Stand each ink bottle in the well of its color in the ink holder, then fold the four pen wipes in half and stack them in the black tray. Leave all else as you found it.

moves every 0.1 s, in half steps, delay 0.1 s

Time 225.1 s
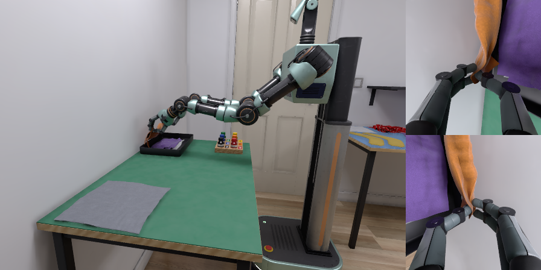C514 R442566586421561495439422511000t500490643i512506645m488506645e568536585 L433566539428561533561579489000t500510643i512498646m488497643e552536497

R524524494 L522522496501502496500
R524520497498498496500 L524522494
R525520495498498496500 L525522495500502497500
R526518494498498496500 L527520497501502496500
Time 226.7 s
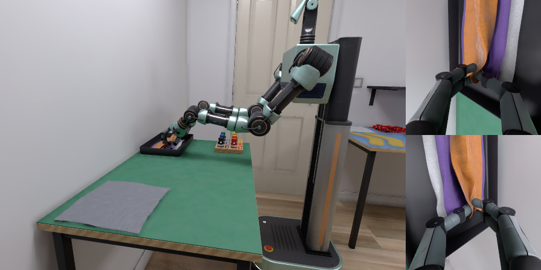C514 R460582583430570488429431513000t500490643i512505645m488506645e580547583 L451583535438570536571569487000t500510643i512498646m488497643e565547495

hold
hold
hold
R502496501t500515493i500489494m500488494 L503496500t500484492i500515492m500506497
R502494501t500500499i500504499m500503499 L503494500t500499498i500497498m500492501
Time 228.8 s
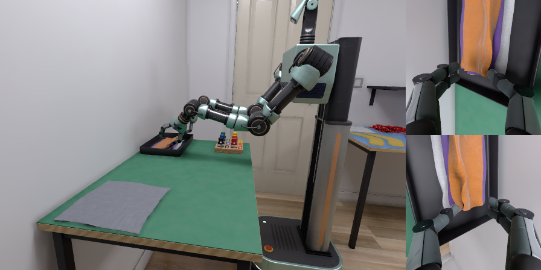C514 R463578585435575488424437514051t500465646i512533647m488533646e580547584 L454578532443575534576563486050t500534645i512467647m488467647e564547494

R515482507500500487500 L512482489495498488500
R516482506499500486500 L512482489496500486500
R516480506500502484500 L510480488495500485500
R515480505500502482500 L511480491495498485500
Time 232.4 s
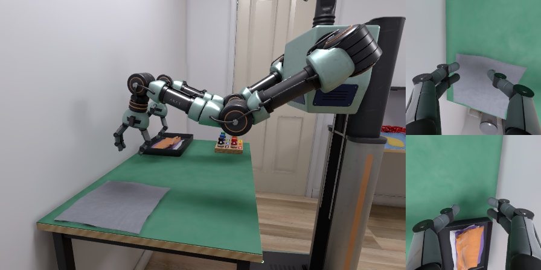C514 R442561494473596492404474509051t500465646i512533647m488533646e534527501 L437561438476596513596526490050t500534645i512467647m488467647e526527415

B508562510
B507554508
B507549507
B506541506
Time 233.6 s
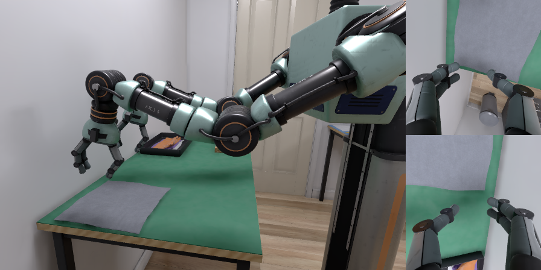C514 R431561446473596491404474505051t500465646i512533647m488533646e524527456 L429561390475596512597526495050t500534645i512467647m488467647e519527370

hold
hold
hold
hold
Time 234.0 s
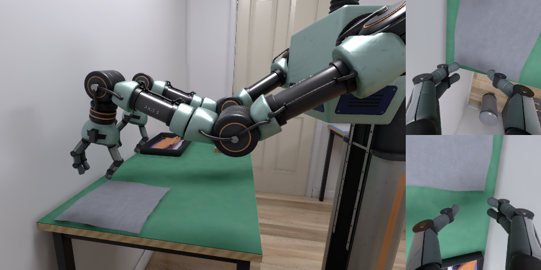C514 R431561445473596491404474505051t500465646i512533647m488533646e523527456 L428562389475596512597526495050t500534645i512467647m488467647e519527370

hold
hold
R505498497501502498500t500493500i500508500m500508500 L503498497498500499500t500508500i500492500m500492500
R508496494501502496500t500492500i500509500 L503496497498502496500i500491500m500491500
R510496488501504493500m500507500 L502496494497504495500t500507500
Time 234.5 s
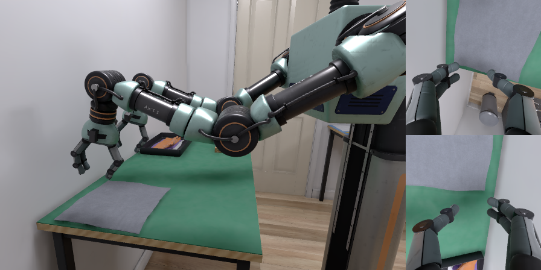C514 R431562445474596491404474505053t500464646i512534647m488535646e523527456 L428562389476596511597525495053t500536645i512466647m488466647e519527370

R512496484504506490500 L504496493495506490500
R514498481505508488500i500501500 L502496491494506489500i500499500
R514496481503508487500 L501494490494506489500
R517496480503508487500 L504496490494506489500
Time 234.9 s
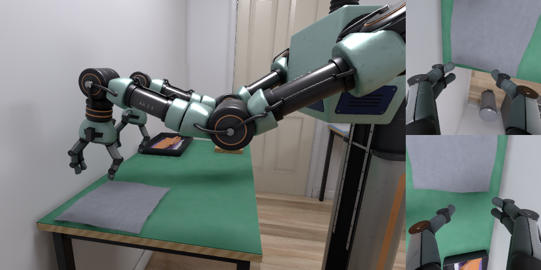C514 R433561442480598494402480509067t500458646i512541647m488541646e522524454 L428561388482598509598519490067t500542645i512459647m488458647e516523369

R517496480503508487500 L504496490494508489500
R517496480503510487500 L504496490494508489500
R516496482503510487500 L502496489494506489500
R516494482503508487500 L502496491494506489500
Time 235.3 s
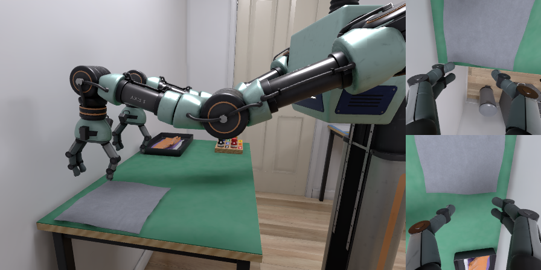C514 R437561438489599497402489514067t500458646i512541647m488541646e520520451 L429561386490599505598510484067t500542645i512459647m488458647e512516369

R514496483502506489500 L504496493494506492500
R512496486502504491500 L505496494495504493500
R509498492502504494500 L504496495497502495500
hold
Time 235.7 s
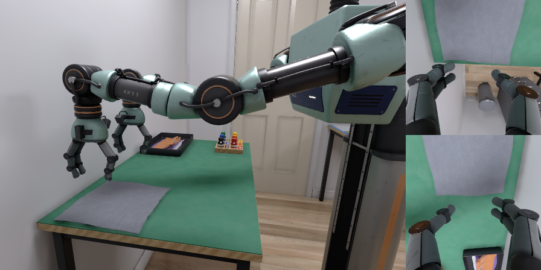C514 R439561435497600500402497519067t500458646i512541647m488541646e518515449 L429561384497600501598504481067t500542645i512459647m488458647e509509368

R506498500
hold
hold
hold
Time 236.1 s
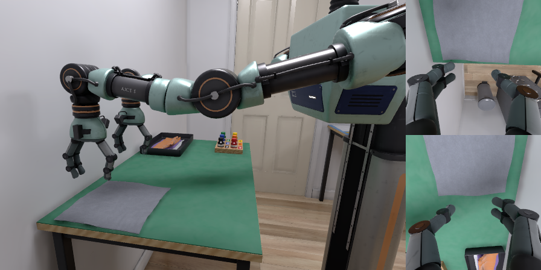C514 R439561434498600501402498520067t500458646i512541647m488541646e518514449 L429561384498600501598502480067t500542645i512459647m488458647e508507368

L506498500
R503502500 L506502500
R503512500e495506503 L506512500e497508500
R504526501e496522502 L506526500e497522500
R504540501e497536503 L506540500e497532500
R502546501e497536503 L503546500e497532500
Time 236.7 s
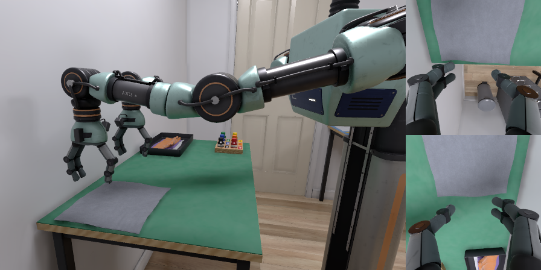C514 R440564434498600501402498520067t500458646i512541647m488541646e518517449 L429564383498600501598502480067t500542645i512459647m488458647e508510368

R502550501e497538503 L506550500e497536500
R503544500e497536503 L504542498e497534500
R504536501e496534502 L504534498e497532500
R504534501e496534502 L504532501e497530500
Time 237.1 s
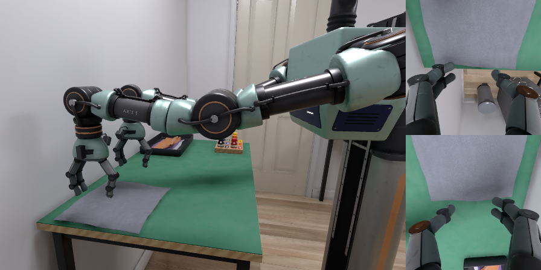C514 R439574434498600501402498520067t500458646i512541647m488541646e518526449 L429574383499600501598501480067t500542645i512459647m488458647e508518368

R504538501e496536502 L504538501e497534500
R503540500e496536502 L504542501e497536500
R503542500e496538502 L504542498e497536500
R503538500e496536502 L504538498e497534500
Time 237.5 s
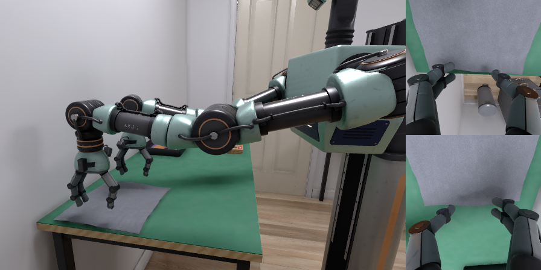C514 R440583434498600501402498520067t500458646i512541647m488541646e518535449 L429583384498600501598502480067t500542645i512459647m488458647e508527368

R504534501e496536502 L506534500e497536500
R504522501e496530502 L506522500e497532500
Le497514500
hold
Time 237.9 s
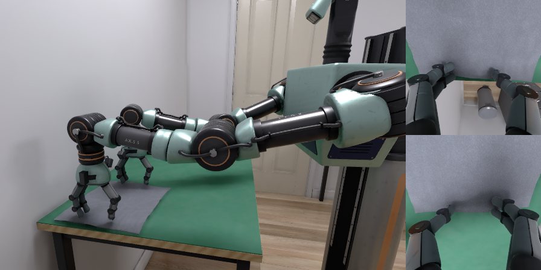C514 R439590434498600501402498520067t500458646i512541647m488541646e518543449 L429590383498600501598502480067t500542645i512459647m488458647e508536368

hold
hold
hold
R502502501 L504502501
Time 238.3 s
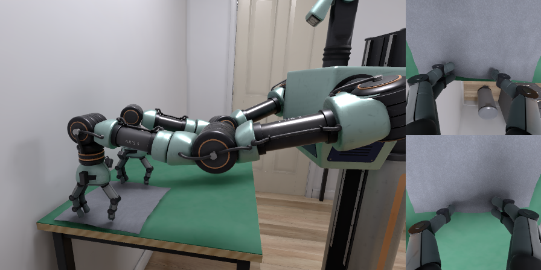C514 R440590434498600501402498520067t500458646i512541647m488541646e518544449 L429590383498600501598502480067t500542645i512459647m488458647e508536368

R502508501 L504506501
R503512500 L506512500
R504514501 L506514500
R504514501 L506514500
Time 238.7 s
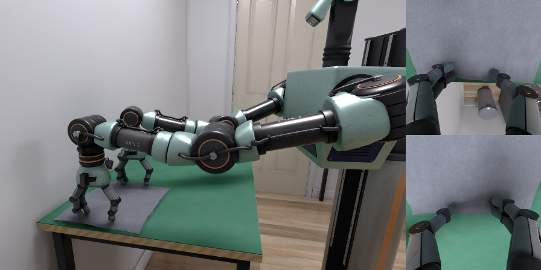C514 R439591434498600501402498520067t500458646i512541647m488541646e518544449 L429591384498600501598502480067t500542645i512459647m488458647e508536368

R503510503 L504508501
R502508501 L506508500
R502508501
Lt500501500
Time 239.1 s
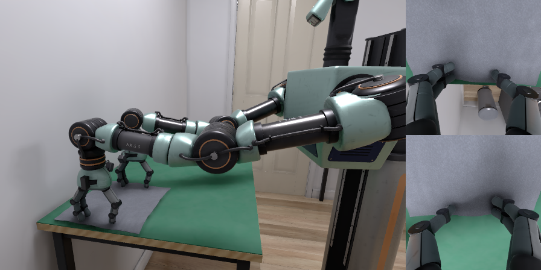C514 R439593434498600500402498520067t500458645i512541647m488541646e518544449 L429593384498600500598502480067t500542645i512459647m488458647e508536368

R502506501500500500500 L503506500m500501500
hold
Rt500499500
Lt500501501
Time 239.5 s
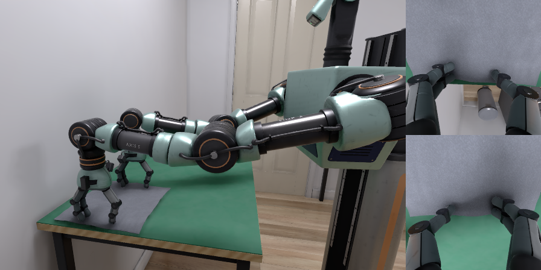C514 R439593434499600500402499520067t500458645i512541647m488541646e518543450 L429593384498600500598502480067t500542645i512459647m488458647e508536368

hold
Rt500499501i500501500m500501501
Rt500505501i500495500m500495501 Lt500496500i500505500m500505500
Rm500495500 Lt500495500
Rt500505500 Li500505500
Ri500495500m500495500 Lt500495500i500505500m500505500
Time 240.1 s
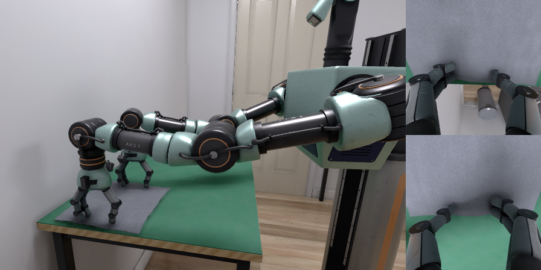C514 R439593434499600500402499520065t500458646i512539647m488540647e518543450 L429593384499600500598501480065t500542646i512460647m488459647e508536368

Rt500505500i500495500m500495500 Lt500495500i500505500m500505500
Rt500501500i500495500m500495500 Li500505500m500505500
Ri500495500 Lt500499500i500505500m500505500
R502506501t500501500i500495500m500495500 Li500505500m500505500
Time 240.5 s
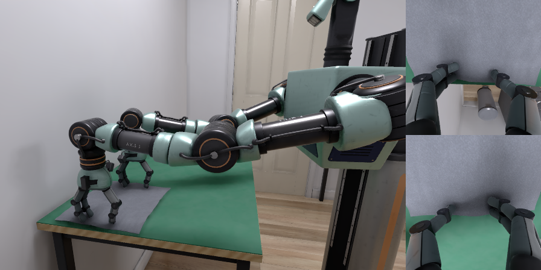C514 R440593434499600500402499520060t500458646i512533647m488537647e518543450 L429593384499600500598501480060t500541646i512467647m488462647e508536368

Rt500501500i500495500m500495500 Li500505500m500505500
Rt500501500i500495500m500495500 Lt500499500i500505500m500505500
Ri500495500m500495500 Li500505500m500505500
Rt500501500i500495500m500495500 Lt500499500i500505500m500505500
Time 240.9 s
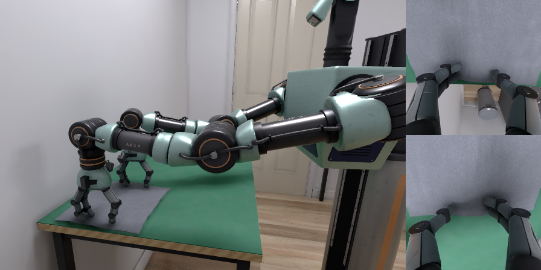C514 R439593434499600500402499520058t500457646i512528647m488536647e518543450 L429593384498600500598502480058t500542646i512472647m488463647e508536368

Ri500495500m500495500 Li500505500m500505500
Ri500495500 Li500505500m500505500
Rt500501500i500494500m500494500 Lt500499500i500505500
Ri500494500 Li500505500m500506500
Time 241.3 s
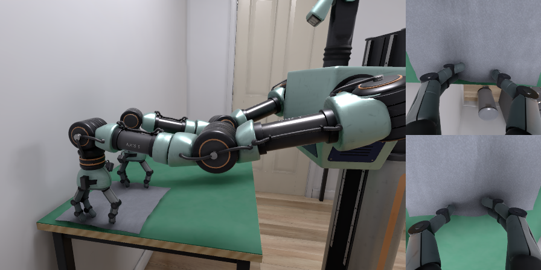C514 R439593434498600500402498520055t500457646i512522647m488535647e518543450 L429593384498600501598502480055t500543645i512478647m488464647e508536368

Ri500494500m500499500 L506508500i500505500
Ri500494500 Lt500499500i500505500
Ri500494499 Lt500499500i500506500m500501499
Ri500493499 Li500506499
Rt500507500i500494498m500495499 Li500507499
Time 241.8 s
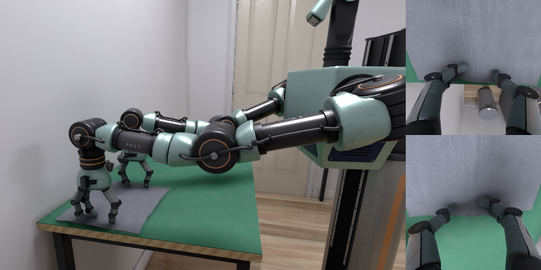C514 R439593434498600501402498520053t500457645i512518647m488534647e518544449 L429593384498600501598502480052t500543645i512482647m488465647e508536368

Rt500517498i500487495m500487497 L507506501t500493500i500506498m500505500
R504508501t500527495i500481492m500479495 Lt500482498i500513495m500513498
R502506501t500529493i500483492m500480494 L506506500t500472494i500519491m500520495
Rt500525493i500485495m500483496 Lt500471493i500518492m500520495
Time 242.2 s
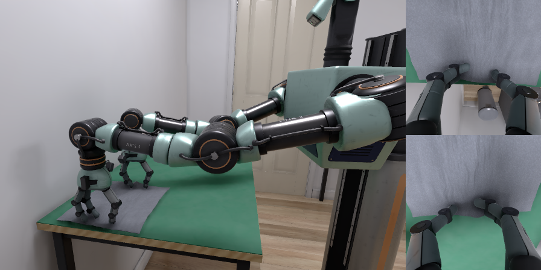C514 R440593434499600500402499520040t500462645i512509644m488528646e518544449 L429593384498600501598502480048t500542645i512486646m488468646e508536368

Rt500516495i500488497m500487497 L500506500t500477493i500515495m500517496
R503500500t500511497i500488498m500489498 Lt500486496i500512498m500513498
R504502501t500512496i500487496m500492498 L506500500t500489497i500512498m500511498
Rt500513495i500486495m500494499 L506502500t500488496i500513496m500508498
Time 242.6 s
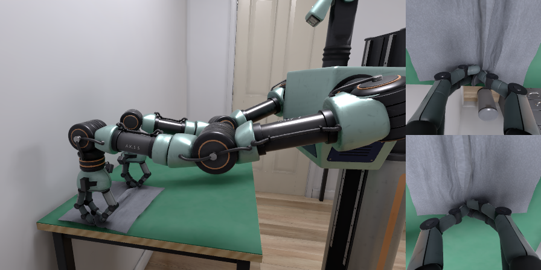C514 R439594434499600500402499520000t500484641i512497641m488506640e518544450 L429594384499600501598502480001t500515640i512503640m488492641e508537368

R504506501t500515494i500486494m500495499 Lt500486495i500514495m500506499
Rm500496500 L506506500t500485494m500505499
Rt500516493i500486493m500496499 Lm500505499
Rt500516493 Lt500484493i500514493m500506498
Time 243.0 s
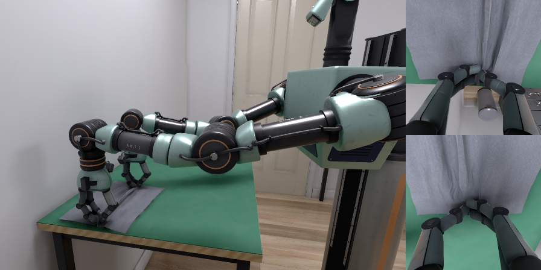C514 R439594434498600500402498520000t500484642i512496643m488501640e518544450 L429593384498600501598502480000t500515642i512504643m488498641e508537368

Rm500496499 L504508498
Rt500516493
Lt500483493
Rt500517493
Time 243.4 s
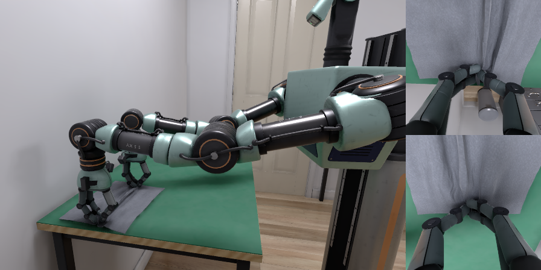C514 R439593434498600500402498520000t500485642i512496643m488499640e518544450 L429593384498600501598502480000t500515642i512504644m488499641e508536368

Lt500483492m500506497
Rt500517492m500496498
R502508501 Li500514492m500506497
Rt500510496i500497497m500504501 Lt500490496i500503497m500498501
Rt500498501i500515502m500517505 Lt500503501i500484502m500485504
Rt500490503i500525503m500524506 Lt500510503i500478503m500478505
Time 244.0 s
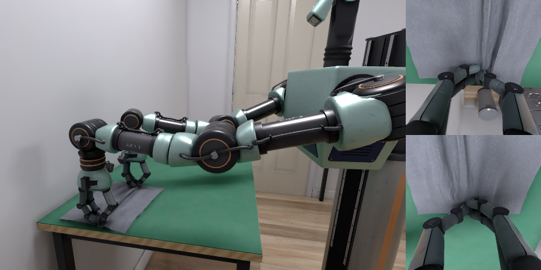C514 R439593434498600500402498520000t500486643i512498643m488501641e518544450 L429593384498600501598502480000t500514643i512503644m488497642e508536368

Rt500487503i500527503m500523505 Lt500513503i500477503m500479504
Rt500485504i500524502m500516503 Lt500515504i500474502m500483503
Rt500485503i500519501m500514502 Lt500515503i500477501m500486502
Rt500486503i500514501m500512502 Lt500514504i500480501m500488502
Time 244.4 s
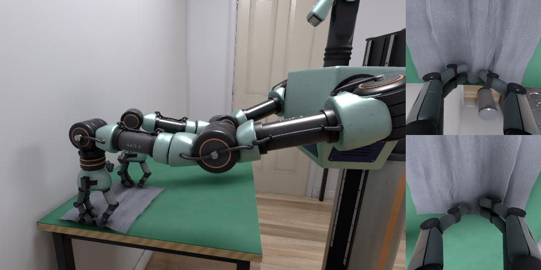C514 R439593434498600500402498520022t500481643i512520645m488519645e518543450 L429593384498600501598502480019t500519643i512483645m488481645e508536368

Rt500486503i500509501m500510502 L506510500t500514504m500490502
R506508500 Lt500508503i500494501m500495502
Rt500500501i500498500m500499500 L508508499t500498500i500508500m500505500
R506506500t500511498i500489498m500490498 Lt500489497i500517498m500512498
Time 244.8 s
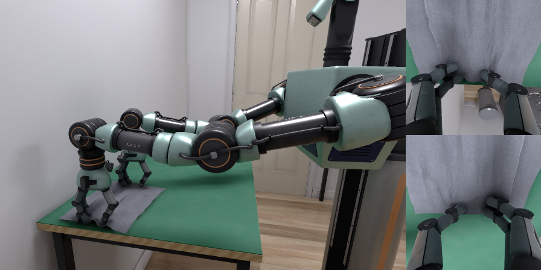C514 R439593434498600500402498520037t500475644i512532647m488526646e518543450 L428593384498600501598502480036t500522644i512465646m488473646e508536368

Rt500519493i500482496m500483495 L507506498t500481492i500522495m500519494
Rt500521492i500482496m500482495 Lt500485494i500516496m500518495
Rt500513496i500490498m500489497 L506504500t500513504i500496502m500497501
Rt500501501i500496500m500497500 Li500491504m500488504
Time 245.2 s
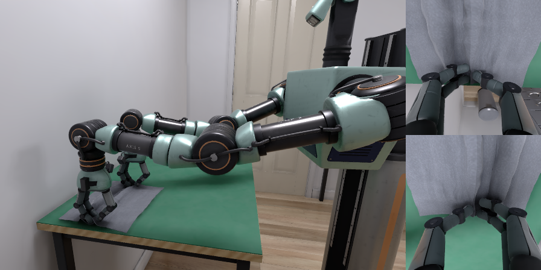C514 R439594434499600500402498520003t500494638i512517643m488511642e518544450 L429594384498600501598502480003t500506639i512485643m488487643e508537368

Rt500496504i500500501m500501502 Lt500518506i500489504m500485505
Rt500494504i500502502m500502502 Lt500513504i500490503m500487504
Rt500495504i500502502m500503503 Lt500511503m500489503
Lt500510502i500494501
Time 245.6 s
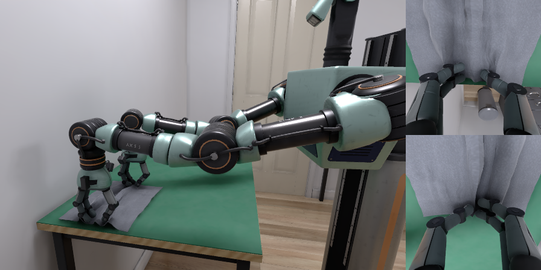C514 R439594434498600500402498520005t500491642i512516644m488511644e518544450 L429593384498600501598502480028t500522645i512476647m488477647e508537368

Rm500502502 Lt500509502
Lt500509501m500492501
Rt500497502i500502501 L506508500i500499500
Rt500496502 Lt500508502m500493501
Li500501500
